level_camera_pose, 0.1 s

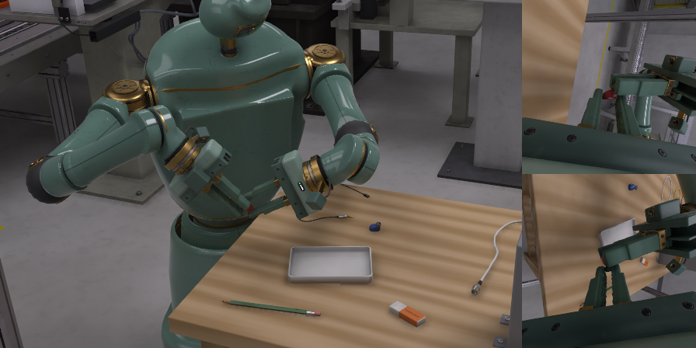R -85 691 1235, 68 72 -13, 72 -69 -5, 10. L -66 700 1255, -91 41 6, -40 -90 20, 21. Camera 813, -3 45 89, 100 7 0
R479673559568572487572431495010 L483675564409541506460410520021

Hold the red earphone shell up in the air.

R479673559568572487572431496000 L483675564409542506460410520017
